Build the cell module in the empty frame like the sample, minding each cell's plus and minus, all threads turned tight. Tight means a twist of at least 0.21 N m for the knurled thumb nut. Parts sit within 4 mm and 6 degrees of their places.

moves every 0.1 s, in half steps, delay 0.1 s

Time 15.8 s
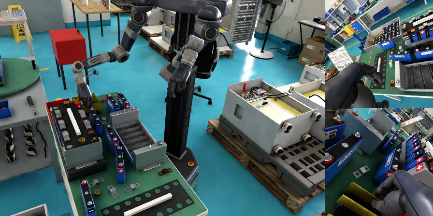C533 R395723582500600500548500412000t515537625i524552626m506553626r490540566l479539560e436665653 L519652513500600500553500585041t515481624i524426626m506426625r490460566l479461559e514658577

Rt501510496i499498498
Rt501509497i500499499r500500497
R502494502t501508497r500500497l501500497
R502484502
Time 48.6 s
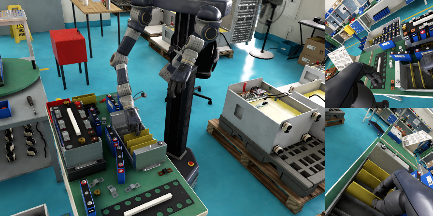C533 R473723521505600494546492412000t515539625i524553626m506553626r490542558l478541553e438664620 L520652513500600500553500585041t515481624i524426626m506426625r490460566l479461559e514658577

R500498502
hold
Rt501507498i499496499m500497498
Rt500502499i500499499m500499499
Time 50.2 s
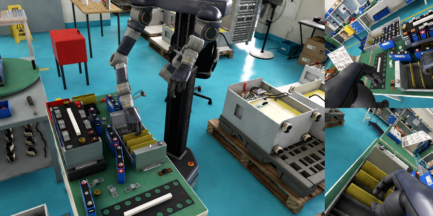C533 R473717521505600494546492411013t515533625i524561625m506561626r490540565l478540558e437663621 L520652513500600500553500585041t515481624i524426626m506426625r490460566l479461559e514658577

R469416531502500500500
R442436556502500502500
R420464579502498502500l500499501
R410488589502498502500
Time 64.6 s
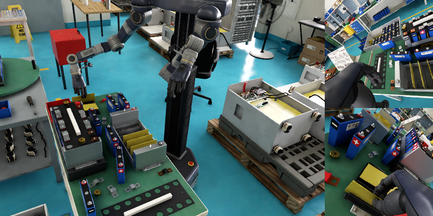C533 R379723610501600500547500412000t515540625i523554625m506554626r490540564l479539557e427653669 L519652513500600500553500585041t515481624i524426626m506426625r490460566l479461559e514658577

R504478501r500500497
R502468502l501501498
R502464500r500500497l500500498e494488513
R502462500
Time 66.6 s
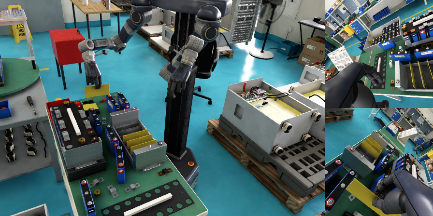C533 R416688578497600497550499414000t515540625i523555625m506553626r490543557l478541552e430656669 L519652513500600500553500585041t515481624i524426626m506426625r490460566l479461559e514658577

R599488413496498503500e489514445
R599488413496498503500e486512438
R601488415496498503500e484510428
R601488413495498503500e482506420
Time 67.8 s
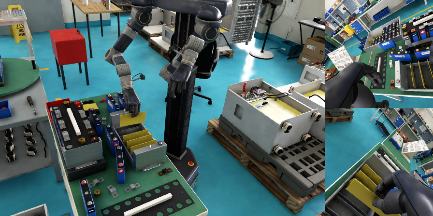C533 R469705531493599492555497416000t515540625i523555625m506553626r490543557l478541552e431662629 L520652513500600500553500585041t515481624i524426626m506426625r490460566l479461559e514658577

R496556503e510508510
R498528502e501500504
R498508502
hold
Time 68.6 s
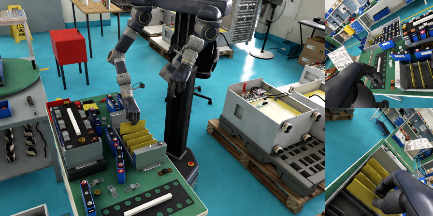C533 R468713532492599491555497416000t515540625i523555625m506553626r490543557l478541552e432663630 L520652513500600500553500585041t515481624i524426626m506426625r490460566l479461559e514658577

R500498502
hold
R500498502
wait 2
R500498502502500502500t499509496
R502498500505500503500
R504504501505500503500
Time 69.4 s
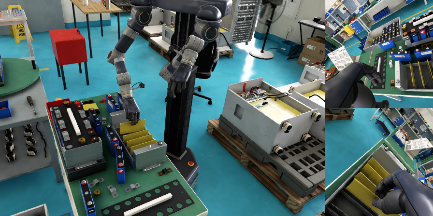C533 R468713532492599492555498416000t515540625i523555625m506553626r490543557l478541552e432662629 L520652513500600500553500585041t515481624i524426626m506426625r490460566l479461559e514658577

R505514503
R505518505
R505518505
R505516503500500498500
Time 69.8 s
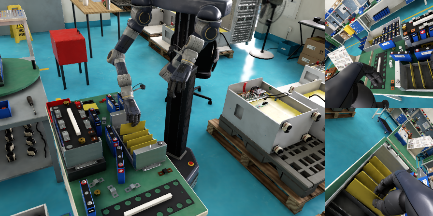C533 R468716532491599494555500416000t515540624i523555625m506553626r490543557l478541552e433663629 L520652513500600500553500585041t515481624i524426626m506426625r490460566l479461559e514658577

R500516502501500496500
R496518499505500493500
R493518497504500491500
R493514497504500491500
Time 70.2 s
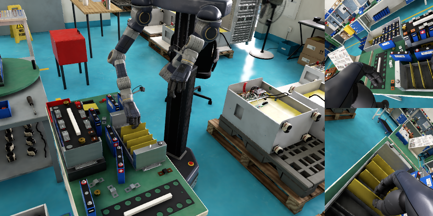C533 R468720532495600496555500416000t515540624i523555625m506553626r490543557l478541552e433663628 L520652513500600500553500585041t515481624i524426626m506426625r490460566l479461559e514658577

R493512497504500491500
hold
hold
hold
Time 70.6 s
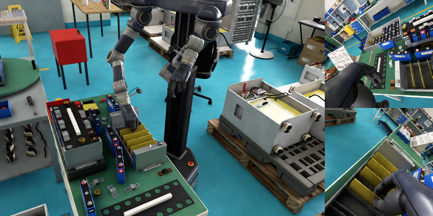C533 R467723531500600499555499416000t515540624i523555625m506553626r490543557l478541552e432662627 L520652513500600500553500585041t515481624i524426626m506426625r490460566l479461559e514658577

Rt500504499i500498499m500498499
Rt501500500i500499500m500499500
Rt500498500i500502500m500502500
Rt500498500i500503500m500503500
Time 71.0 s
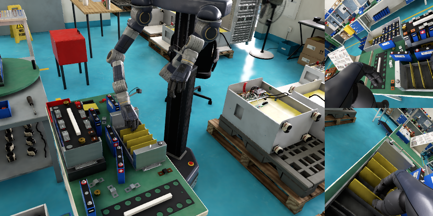C533 R467722531500600499555499416001t515539625i524555625m506554626r490543557l478541552e432662627 L520652513500600500553500585041t515481624i524426626m506426625r490460566l479461559e514658577

Rt499497500i500505500m500504500
Rt500493500i500508500m500509500r500500502l500500502
Rt500485499i500515500m500516499r500498503l500500503
Rt500478499i500520500m500519499r500497504l500499503
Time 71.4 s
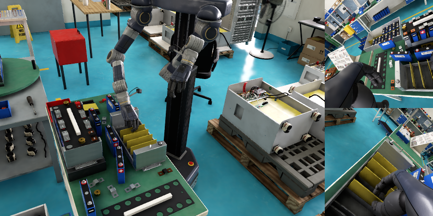C533 R467722531500600499555499416017t515532625i523564625m506563626r490542559l478541553e432662627 L520652513500600500553500585041t515481624i524426626m506426625r490460566l479461559e514658577

Rt500474500i500526500m500522500r500499503l501498503
Rt500472500i500527500m500526500r500500502l501498503
Ri500518500m500522500r500500502l501499503
Rm500524499r500500502
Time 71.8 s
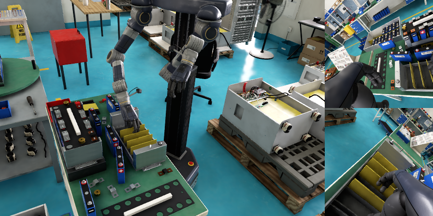C533 R467723532500600499555499416073t515500625i524595626m506582626r490541562l479539557e432662627 L519652513500600500553500585041t515481624i524426626m506426625r490460566l479461559e514658577

Rm500524498r500500502l500500502 L502500500
Rm500524497r500500502
Rm499525497r500500502
Rm499527496r500500502
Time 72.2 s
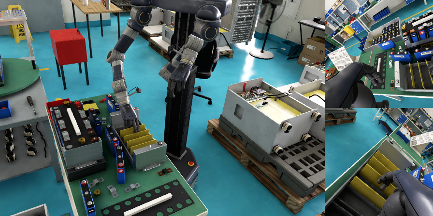C533 R466723533500600499554499416080t515496624i524597626m507587626r490540565l478539559e432662628 L519652514500600500553500585041t515481624i524426626m506426625r490460566l479461559e514658577

Rm499528495
Rm498530495
Rm498531494
Rm498532494
Rm498533493
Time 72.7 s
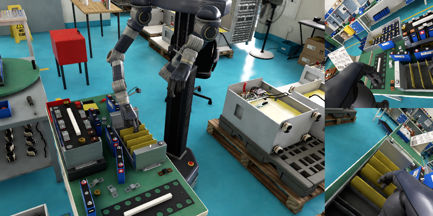C533 R466723533500600499554500416082t515496624i524597626m507590626r490540566l478539559e432662628 L519652514500600500553500585041t515481624i524426626m506426625r490460566l479461559e514658577

Rm498534492
R512484487m497534491
R512462487m497535491
R503432493
R485414509e469484510
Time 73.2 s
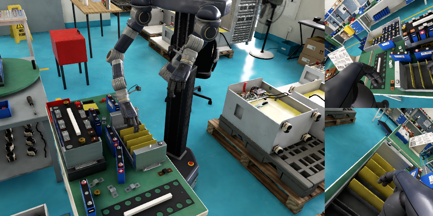C533 R466715532500600498555498416096t515496624i524597626m504619620r490540566l478539559e431661628 L519652513500600500553500585041t515481624i524426626m506426625r490460566l479461559e514658577

R452420536m501489503e466484533
R421446563502502500500m502476507e478492563
R401472579m502476506e489496578
R396490584m501486503e495496580
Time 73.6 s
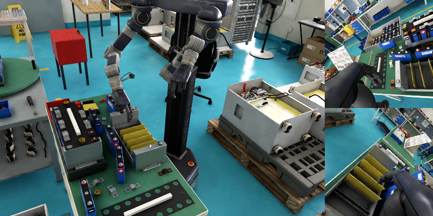C533 R453703541500600499554499416090t515497624i524597626m505606624r490540566l478539559e426660636 L520652513500600500553500585041t515481624i524426626m506426625r490460566l479461559e514658577

R396498582502502500500e498494574
R397500577e499490565
R397502577e497486558
R395502580502502500500e496484552
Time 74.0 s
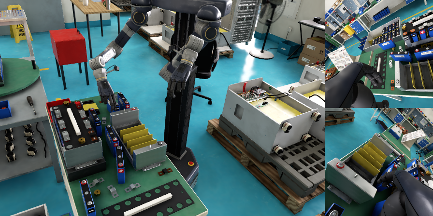C533 R427703561500600499553499415085t515496624i524597626m506597625r490540566l478539559e426658657 L519652513500600500553500585041t515481624i524426626m506426625r490460566l479461559e514658577

R395500580e494482544
R395500580e489478535
R397504577500502502500e487478527
R399512575e485480519
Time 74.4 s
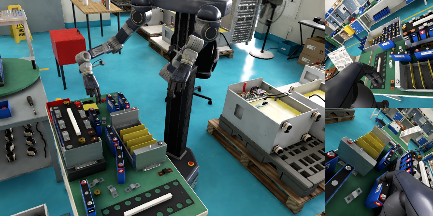C533 R403703578500600499551499414085t515496624i524597626m506597625r490540566l478539559e425654666 L519652513500600500553500585041t515481624i524426626m506426625r490460566l479461559e514658577

R413538566502502500500e487486507
R436572549e492498489
R465584529e498508480
R488570513e502510479
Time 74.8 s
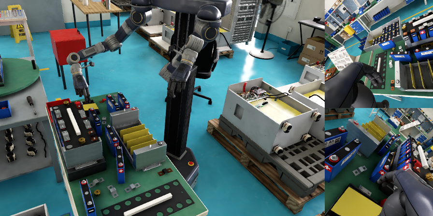C533 R388717590501600500551499414085t515496624i524597626m506597625r490540566l478539559e423653665 L519652513500600500553500585041t515481624i524426626m506426625r490460566l479461559e514658577

R500544502e503508485
R502518500
hold
hold
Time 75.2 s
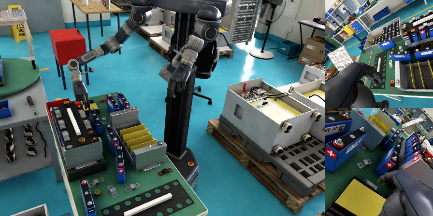C533 R387723590500600500551500414085t515496624i524597626m506597625r490540566l478539559e423654663 L519652513500600500553500585041t515481624i524426626m506426625r490460566l479461559e514658577

hold
R505518503500502500500
R505536503500504502500
R504538501
R502530502
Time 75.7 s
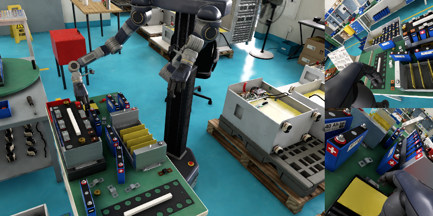C533 R387728590500600500549500413085t515496624i524597626m506597625r490540566l478539559e425656661 L519652513500600500553500585041t515481624i524426626m506426625r490460566l479461559e514658577

R502516500500500500500
hold
hold
hold
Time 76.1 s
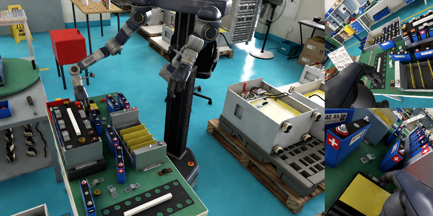C533 R387731590500600500549500413085t515496624i524597626m506597625r490540566l478539559e425656660 L519652513500600500553500585041t515481624i524426626m506426625r490460566l479461559e514658577

hold
hold
R504498501
hold
R504498499
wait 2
Rt500505500i500496500m500496500
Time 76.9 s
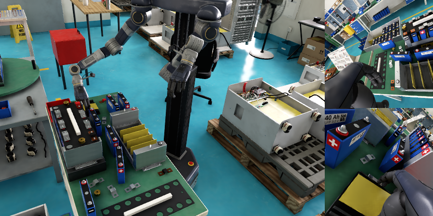C533 R388731590500600500549500413085t515497624i524597626m506597625r490540566l478539559e425656660 L519652513500600500553500585041t515481624i524426626m506426625r490460566l479461559e514658577

Rm500495500
Rt500505500i500496500
Rt500505500i500496500m500495500
Rt500505500i500496500m501500500
Rt500505500i500496500
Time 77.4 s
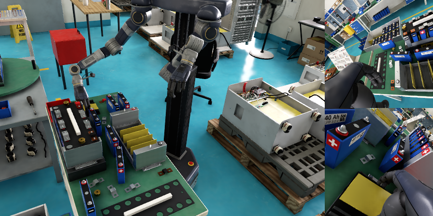C533 R388731590500600500549500413074t515503624i524591626m506593626r490540566l478539559e425656660 L519652513500600500553500585041t515481624i524426626m506426625r490460566l479461559e514658577

Rt500505500i500496500
Rt500502500i500499500m500499500
Rt500506500i500498500m499496500r500500499l500501499
Rt501511500i500495500m499494499r500500497l501501498
Rt501512500i500494500l501501497
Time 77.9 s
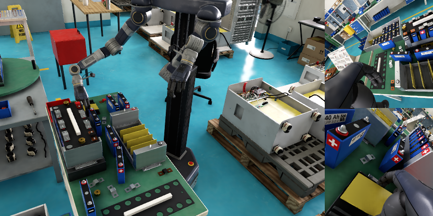C533 R388731590500600500549500413071t515506624i524590625m506594626r490540565l478539558e425656660 L519652513500600500553500585041t515481624i524426626m506426625r490460566l479461559e514658577

Rt501511500i499492500m500492499r500500497
Ri499490500m500493500r500500497l501500498
Rr500500497l500500498
R501498504r500500497l500500498
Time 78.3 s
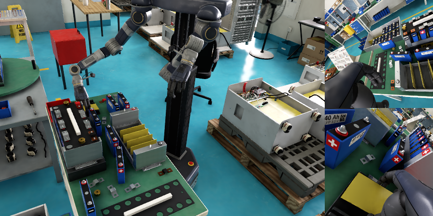C533 R388731590500600500549500413068t515508624i524591625m506593625r490540562l479540556e425656660 L519652513500600500553500585041t515481624i524426626m506426625r490460566l479461559e514658577

Rr500500497l500500498
hold
Rr500501497l500501498
hold
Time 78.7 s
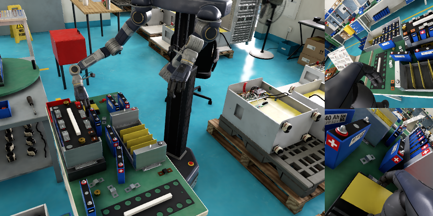C533 R388731590500600500549500413068t515508624i524590625m506593625r490540559l479540553e425656660 L519652513500600500553500585041t515481624i524426626m506426625r490460566l479461559e514658577

hold
hold
Rm501493500r499501499l500501499
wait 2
R501494504
R501486504
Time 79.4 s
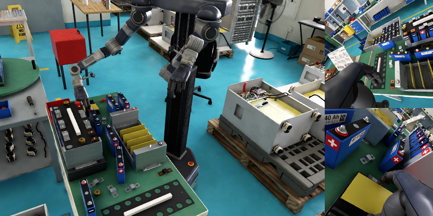C533 R388731590500600500549500413067t515508624i524590625m507591626r490542556l478542551e425656660 L519652513500600500553500585041t515481624i524426626m506426625r490460566l479461559e514658577

R503478504500498500500
R505472503500494500500t501511500m500497500r500501500
R507470507500482500500
R508472511500468500500e473478497
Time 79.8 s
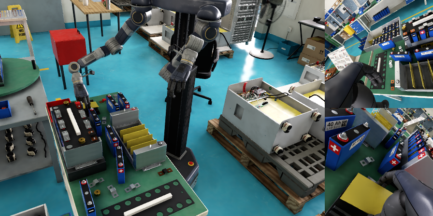C533 R388726591500600500555500416067t515507625i524589625m507590626r490542556l478542551e424655661 L519652513500600500553500585041t515481624i524426626m506426625r490460566l479461559e514658577

R509478513500464500500e470476492
R509488515500464500500e475480487
R511494514500462500500e476484482
R509496513500462500500
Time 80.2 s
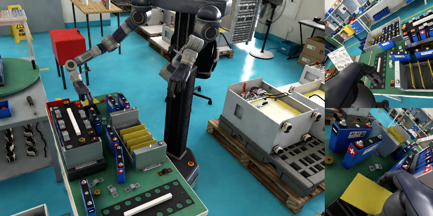C533 R389723594500600500576500435067t515507625i524589625m507590626r490543556l478542551e418650659 L519652513500600500553500585041t515481624i524426626m506426625r490460566l479461559e514658577

R509498513500464500500
R509500515500464500500
R511502514500464500500
R511500514500464500500
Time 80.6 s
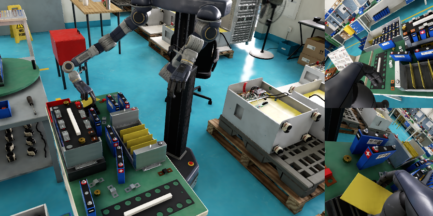C533 R391724597500600499591500459067t515507625i524589625m507590626r490543556l478542551e415648655 L519652513500600500553500585041t515481624i524426626m506426625r490460566l479461559e514658577

R509500515502464500500
R509502513502464500500
R511502512500464500500
R509502515500464500500e487486484
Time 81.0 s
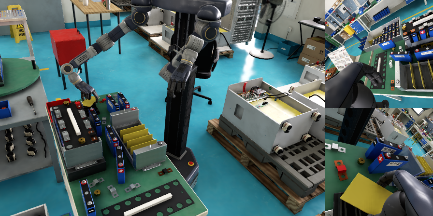C533 R393724599500600500599500487067t515507625i524589625m507590626r490543556l478542551e413646651 L519652513500600500553500585041t515481624i524426626m506426625r490460566l479461559e514658577

R509502515500464502500
R509502515500464500500
R511504514500464500500
R511506514500464500500
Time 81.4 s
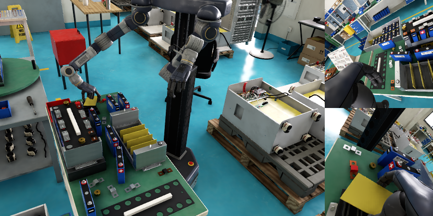C533 R394725603500600500599500515067t515507625i524589625m507590626r490543556l478542551e411644649 L519652513500600500553500585041t515481624i524426626m506426625r490460566l479461559e514658577

R509506513500464500500
R509508513500466500500
R508508511500470500500t502512499i498492500m500497499
R508512511500476500500
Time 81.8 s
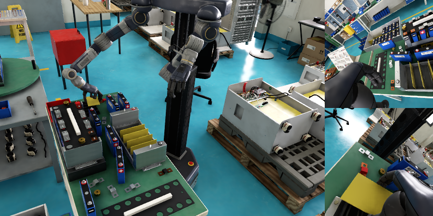C533 R395728605500600500592500540067t515507625i524590625m507590626r490543556l478542551e410644647 L519652513500600500553500585041t515481624i524426626m506426625r490460566l479461559e514658577

R507516507500484500500
R505518505500490502500
hold
R502502500
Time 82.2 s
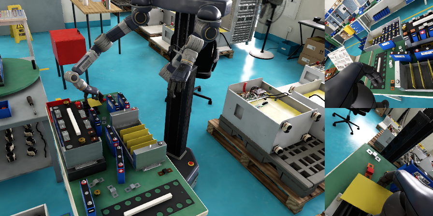C533 R396731606500600500588500548067t516507624i523590625m507590625r490543556l478542551e411645645 L519652513500600500553500585041t515481624i524426626m506426625r490460566l479461559e514658577

R502498500
hold
Rt500509500i500494501m500498500
Rt500503500i500498500m500499500
Rt500499500i500501500m500501500
Rt500498500i500502500m500502500
